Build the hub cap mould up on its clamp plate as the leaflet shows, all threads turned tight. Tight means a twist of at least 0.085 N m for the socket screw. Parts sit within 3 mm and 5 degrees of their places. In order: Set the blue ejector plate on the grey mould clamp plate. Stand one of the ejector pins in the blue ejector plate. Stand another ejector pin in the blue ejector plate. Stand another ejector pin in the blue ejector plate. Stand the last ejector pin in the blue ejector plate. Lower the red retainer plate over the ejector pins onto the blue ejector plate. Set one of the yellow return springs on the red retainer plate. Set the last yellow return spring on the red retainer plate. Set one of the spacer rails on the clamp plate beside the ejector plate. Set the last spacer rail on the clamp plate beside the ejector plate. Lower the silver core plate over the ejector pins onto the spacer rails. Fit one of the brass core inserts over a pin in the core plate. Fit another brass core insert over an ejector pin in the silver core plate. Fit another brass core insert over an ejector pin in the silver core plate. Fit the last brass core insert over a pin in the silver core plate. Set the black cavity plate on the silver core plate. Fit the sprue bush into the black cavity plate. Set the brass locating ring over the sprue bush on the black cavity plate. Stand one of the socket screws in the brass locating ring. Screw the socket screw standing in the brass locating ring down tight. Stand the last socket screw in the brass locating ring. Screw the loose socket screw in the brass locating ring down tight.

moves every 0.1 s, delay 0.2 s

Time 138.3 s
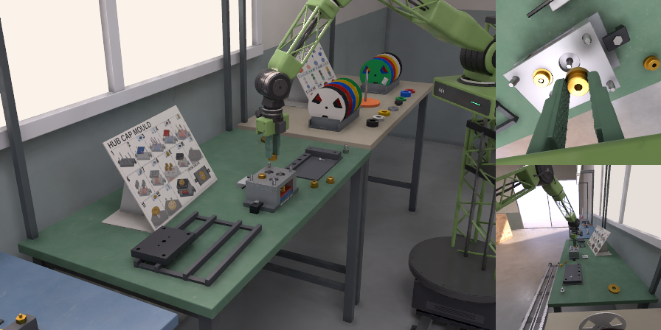C521 R513661677500600500570500572023e585515716

R500519475
R500514488
hold
hold
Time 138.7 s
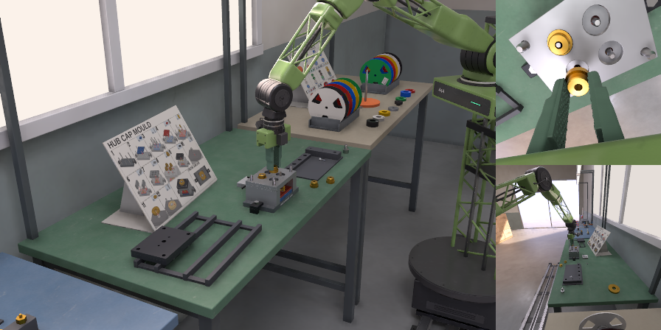C521 R514666662500600500570500572023e586523706

hold
R500501500
R500502500
R500504500
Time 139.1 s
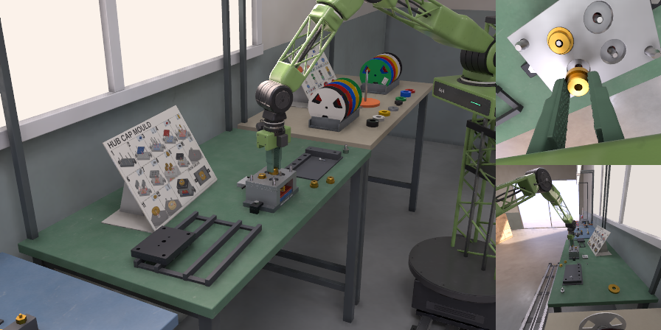C521 R514667662500600500570500572023e586524706

R499506501
R499506501
R500505500
R500505500
